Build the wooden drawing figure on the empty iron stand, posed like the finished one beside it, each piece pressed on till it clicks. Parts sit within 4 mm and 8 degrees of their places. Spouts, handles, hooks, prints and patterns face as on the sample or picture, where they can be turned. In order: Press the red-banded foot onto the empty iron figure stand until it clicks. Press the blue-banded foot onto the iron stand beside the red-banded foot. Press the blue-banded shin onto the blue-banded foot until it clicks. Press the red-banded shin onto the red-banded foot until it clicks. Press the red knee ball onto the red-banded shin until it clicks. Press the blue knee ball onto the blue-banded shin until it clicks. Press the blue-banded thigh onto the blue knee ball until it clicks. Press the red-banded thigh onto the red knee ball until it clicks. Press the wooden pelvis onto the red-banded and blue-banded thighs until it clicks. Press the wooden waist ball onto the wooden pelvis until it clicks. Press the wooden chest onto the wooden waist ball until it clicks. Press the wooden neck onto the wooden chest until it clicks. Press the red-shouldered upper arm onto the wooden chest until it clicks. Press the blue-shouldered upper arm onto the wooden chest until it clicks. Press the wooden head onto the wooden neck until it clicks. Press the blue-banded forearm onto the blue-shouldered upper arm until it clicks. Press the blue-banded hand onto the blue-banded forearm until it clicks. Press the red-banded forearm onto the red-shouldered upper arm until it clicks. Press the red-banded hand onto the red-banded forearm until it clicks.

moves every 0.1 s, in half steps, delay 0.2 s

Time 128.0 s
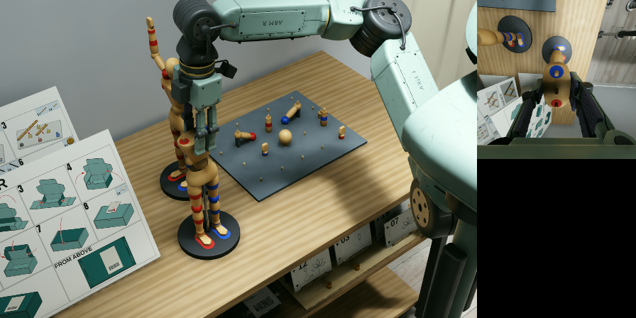C542 R471693484491599494562501422041e560654516

hold
hold
R500508500
R500502500
hold
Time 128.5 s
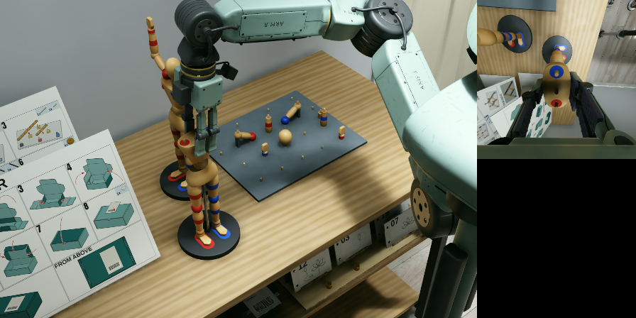C542 R471693484490599494562501422041e560654516

R500500500
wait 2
R500500498500500500510
hold
R500500500
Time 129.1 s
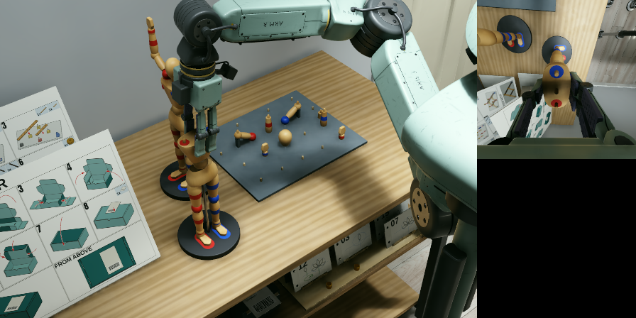C542 R471693484491599493562501422043e560654516

hold
R500490500
R500472500500498500500
R504454504500492502500
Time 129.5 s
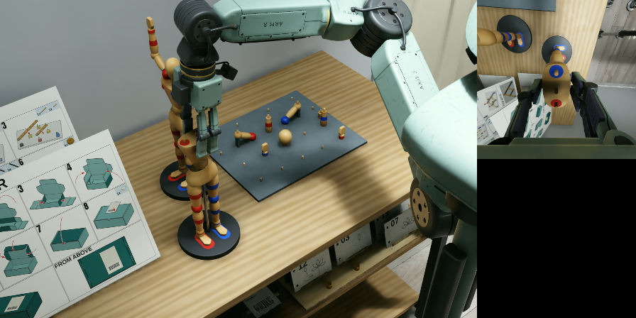C542 R471692484491599493562501422051e560653516

R509446511500482504500e506496500
R522456531502474506500
R537480552504468506500
R552500571506466506500
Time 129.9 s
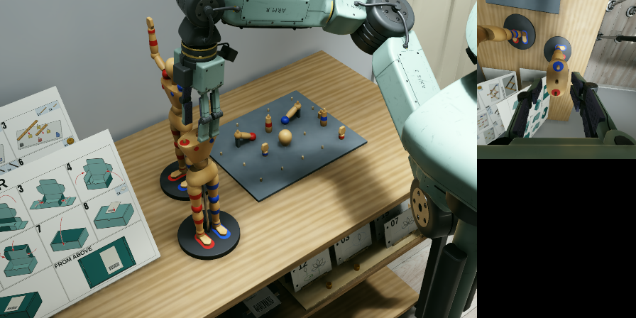C542 R473682487489599493571503430051e562652516

R561512580510466503500
R563522584512468499500e562536524
R563526586510470499500e560540522
R561530586510472499500e561538518
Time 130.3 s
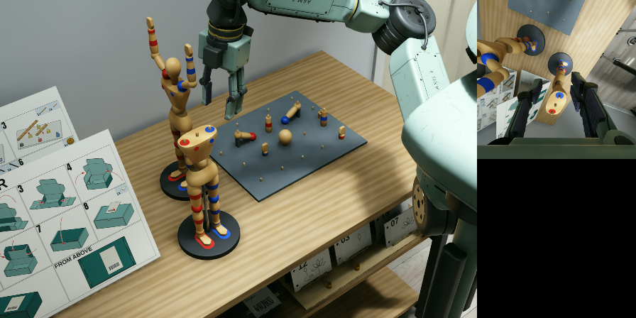C542 R486684504487599496587509451051e575658521

R561532582512474497500e559536514
R561538582512474497500e566520504
R559538582510474497500e570506496
R559540582510472497500
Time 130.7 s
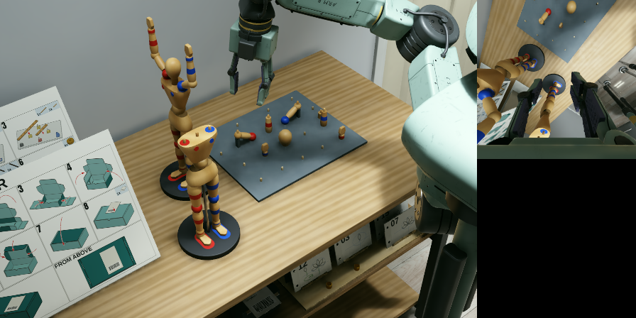C542 R499691523488599501595512470051e590666524

R557544581510472497500e560516494
R557548581510472497500e562512490
R555548577510472497500e554520493
R555552577510470497500
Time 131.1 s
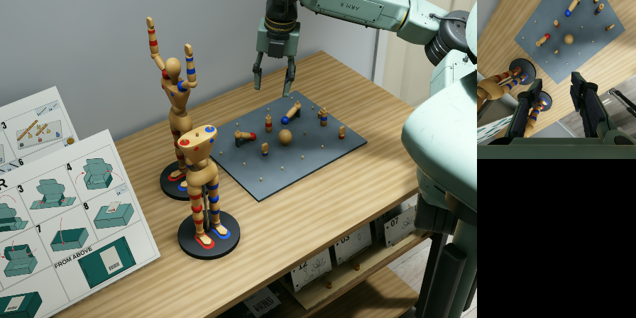C542 R512701541489599506599511492051e603669523

R553556577510468499500
R551560575510468499500
R551564575510468497500
R549566573510468495500
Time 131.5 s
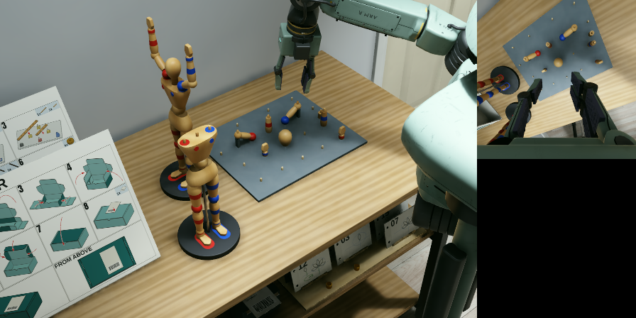C542 R524713558488599510598510516051e613678522

R546566569510468497500
R546566567510468497500
R546572569510468495500
R538566560508472496500
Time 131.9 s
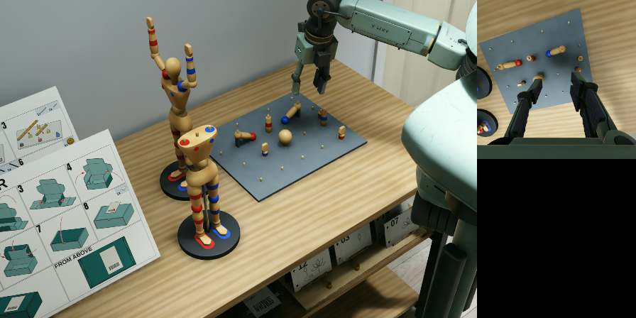C542 R535728573487598514591506540051e619687521

R533562548508476496500
R524552537508482498500
R513542521504490498500
R505526510
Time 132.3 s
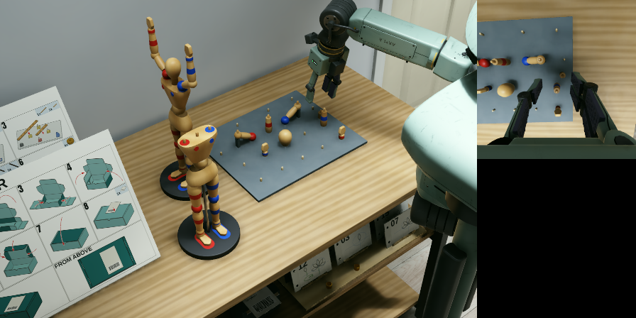C542 R542742584488598516582501557051e621694521

hold
R500502500502500500500
hold
hold
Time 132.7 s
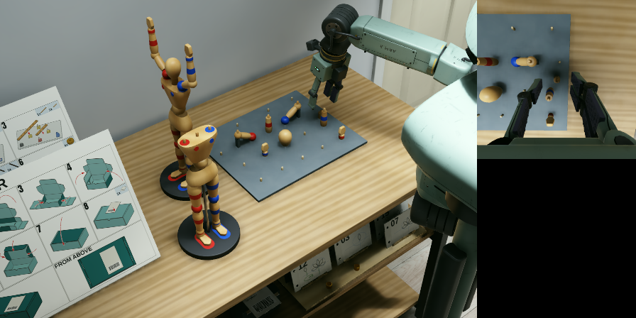C542 R543745586488598517581500558051e621695521

R500516500500500500477
R500532500
R500540500
R502538500
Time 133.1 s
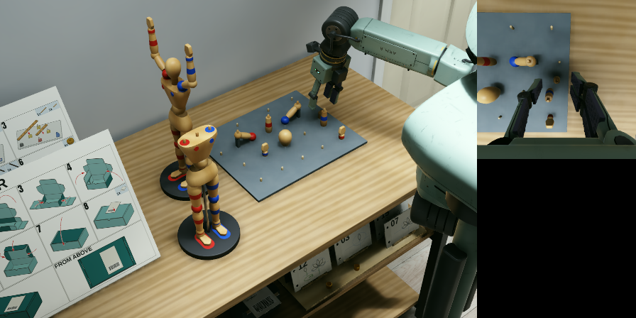C542 R543749586488598517581500558048e622697521

R502534500
R500526500
hold
R500502500
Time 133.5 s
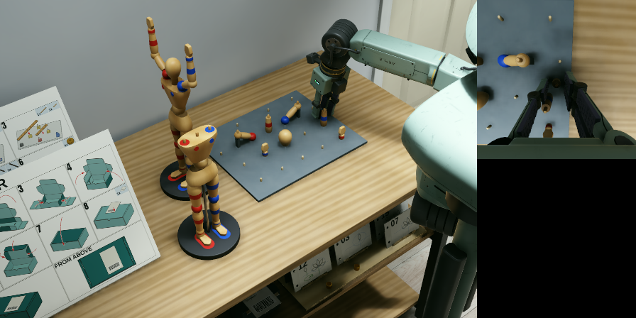C542 R543756586488598517581500558028e622701520

hold
hold
R500500500500500500472
hold
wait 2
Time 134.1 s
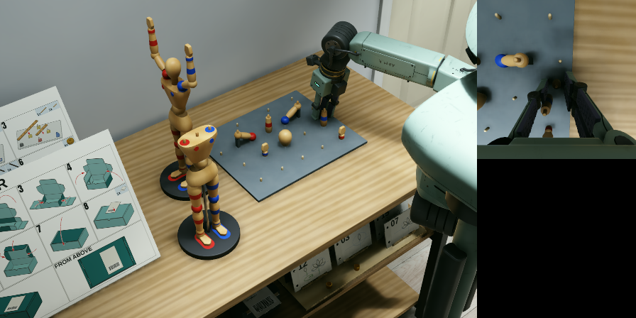C542 R543756586488598517581500558026e622701520

hold
hold
hold
hold
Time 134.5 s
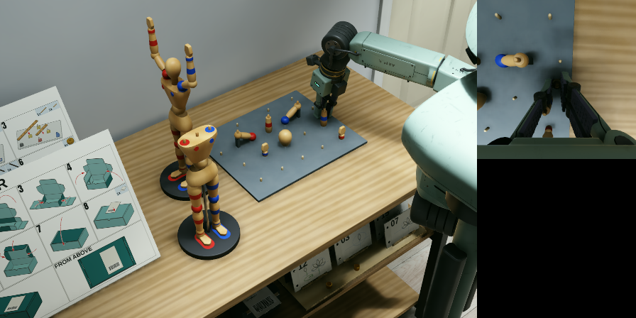C542 R543756586488598517581500558013e622701520

R500490500
R500470500
R498446498e500480504
R494426494502500500500
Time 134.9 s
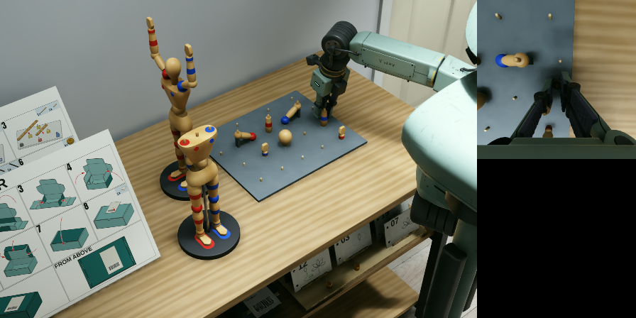C542 R543755586488598517581500558013e622699520

R485416483504498500500
R472412468506498498500
R459414450506498498500
R452428441
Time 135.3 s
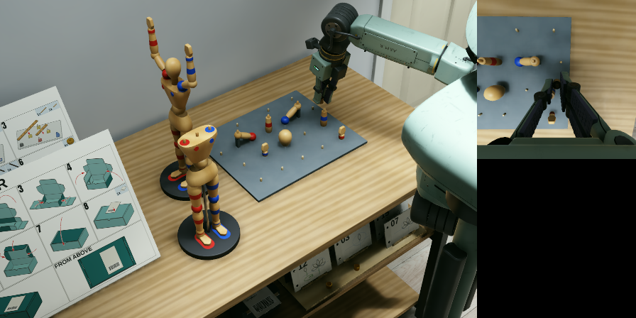C542 R541738583488597520581498559013e621691521

R446436433502498500500
R444444429
R439448426
R439452426500500502500
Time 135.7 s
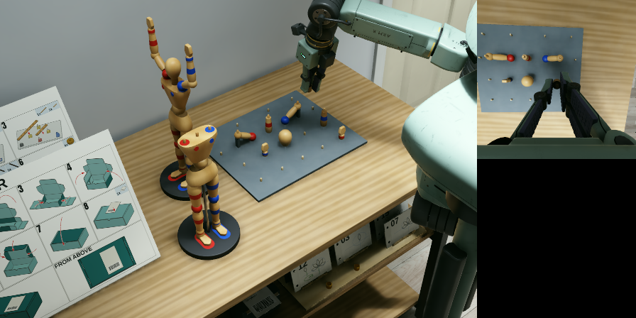C542 R530722569489597523580495560013e617681521

R435452424
R437452424500500502500e452472509
R437452424
R439454428498500502500
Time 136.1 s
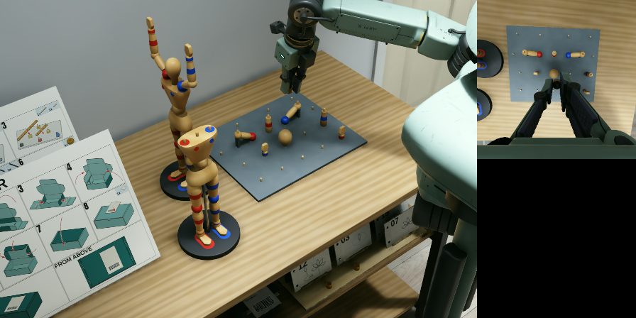C542 R516711553488596523580496559013e608674523

R437450426498498504500
R437448426498498504500
R439446426498500504500
R439446426496500504500
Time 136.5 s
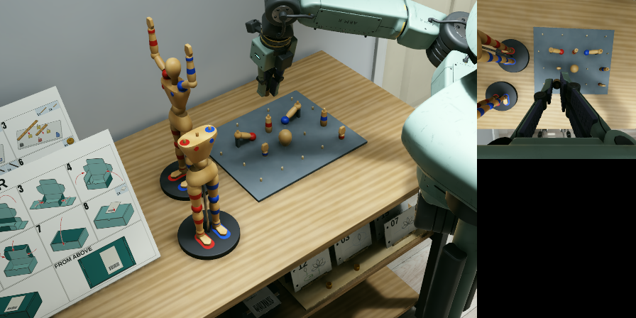C542 R502700536486596523580498560013e596666523

R441446425496498504500
R445448425496498504500
R447450421496498502500
R449452413e433466480
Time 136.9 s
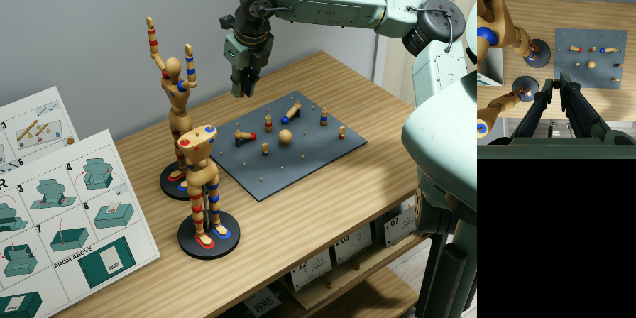C542 R489689520483596521580501560013e582657521

R454462413498498500500
R458470406496498498500
R464480408496498496500e432484476
R473490418498498494500e429504484
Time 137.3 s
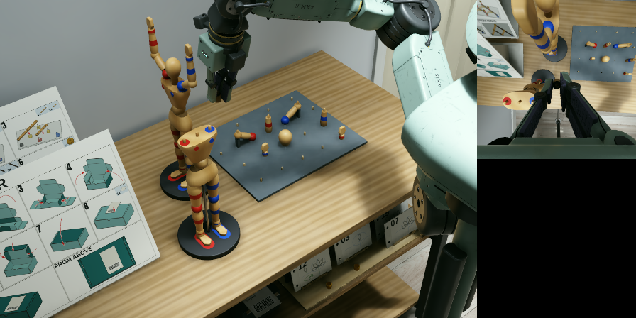C542 R478679501483597519579502561013e568649516

R482502437498498494500e445508489
R489514459
R495514476
R497508490
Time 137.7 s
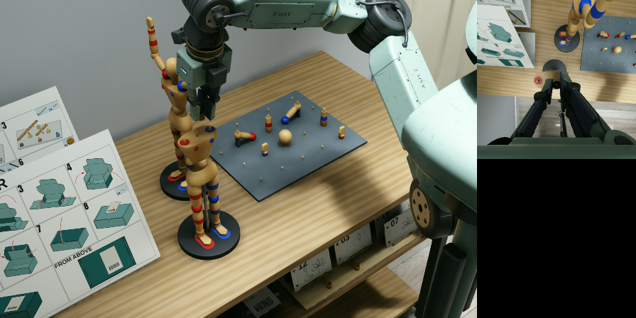C542 R473678483486598517578500562013e556650513

hold
hold
R500500500500500498500
R500500500
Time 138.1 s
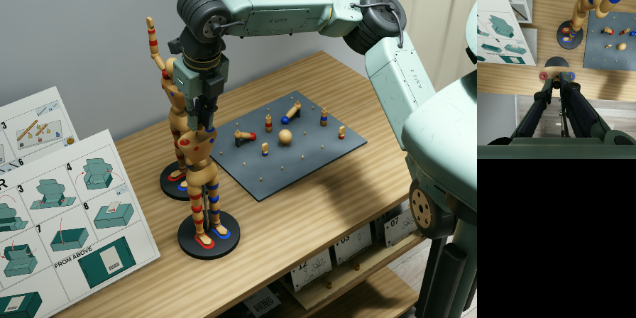C542 R473679482486598516578500562013e556650513

hold
R498500504
R493502510496500496500
R491508513
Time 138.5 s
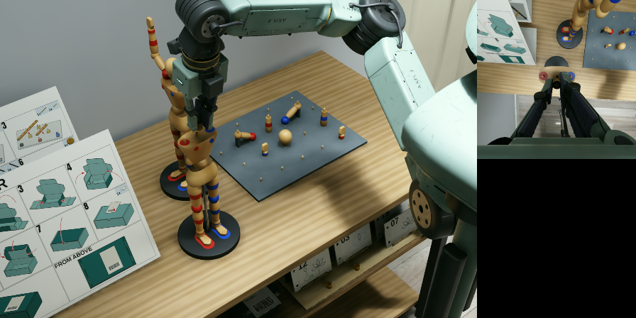C542 R472679482487598516578500562013e555650512

R493514508498500498500
R498514504
R500510500
R500508500
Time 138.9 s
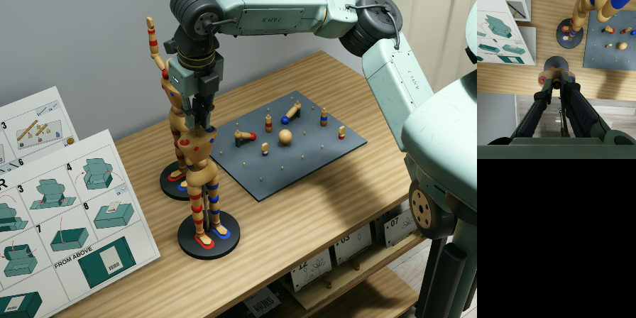C542 R471681484489598514578500562013e554651513

R500508500
R500508500
hold
hold
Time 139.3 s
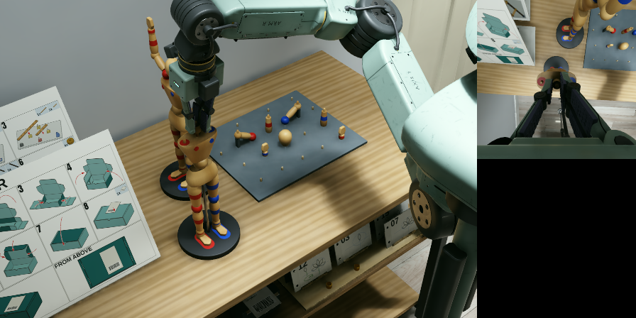C542 R471683484489598514578500562013e554652513

hold
R500508500
R500516500
R500516502
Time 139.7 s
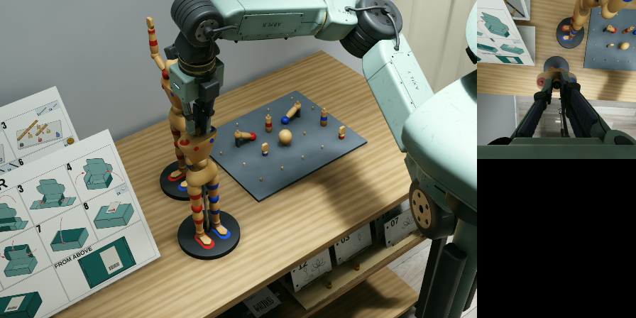C542 R471684484489598514578500562013e554652514

R500510502
hold
R498506502500500498500
R498498502
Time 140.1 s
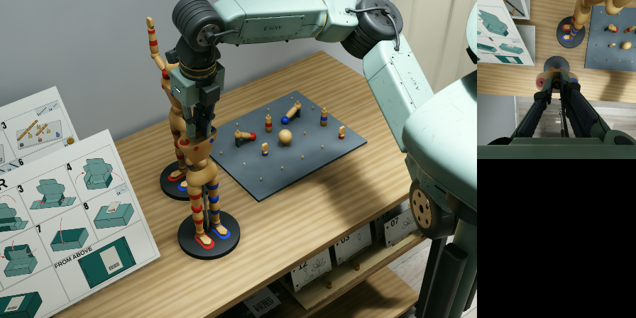C542 R471686484488598514578500563013e555653514

R500492502
hold
hold
R500492500
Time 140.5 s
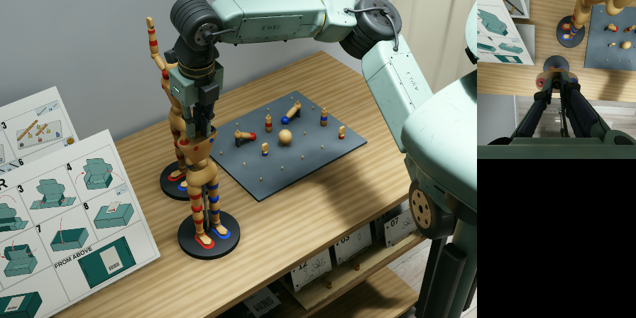C542 R471685484490599514578500563013e554653514

hold
R502500500500500500500
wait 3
R500500500500500500500
hold
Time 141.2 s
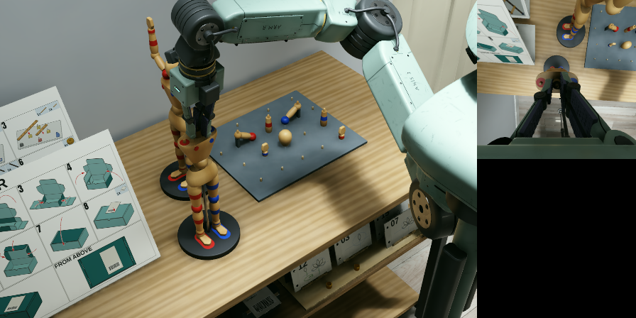C542 R471686484489599513578500563013e555653514

hold
hold
R500500500500500500510
hold
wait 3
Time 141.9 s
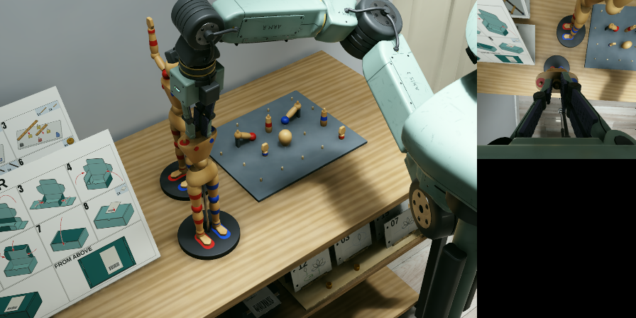C542 R471686484489599513578500563021e555653514

R500486500502498500500
R500464502502496500500
R502456504500488502500
R504464508498480506500
